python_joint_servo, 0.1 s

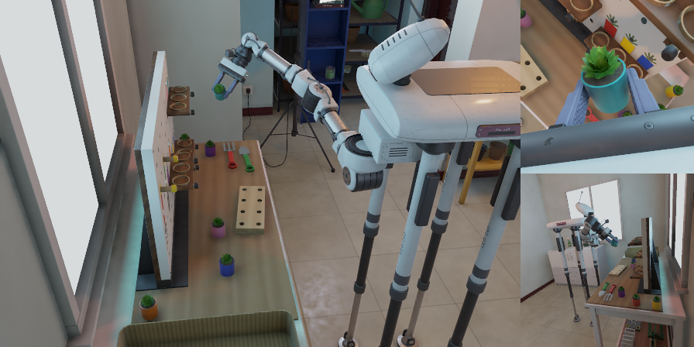R joints 81 106 -79 34 -46 98 -97, 669 -511 367, 57 40 -72, 78 -54 32, 47. Torso joints 619. Base. Camera 679 1201 1116, -8 -83 -55, -100 9 0
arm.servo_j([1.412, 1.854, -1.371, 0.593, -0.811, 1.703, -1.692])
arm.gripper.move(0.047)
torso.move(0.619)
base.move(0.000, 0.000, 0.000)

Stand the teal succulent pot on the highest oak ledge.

arm.servo_j([1.397, 1.844, -1.334, 0.549, -0.761, 1.659, -1.581])
arm.gripper.move(0.041)
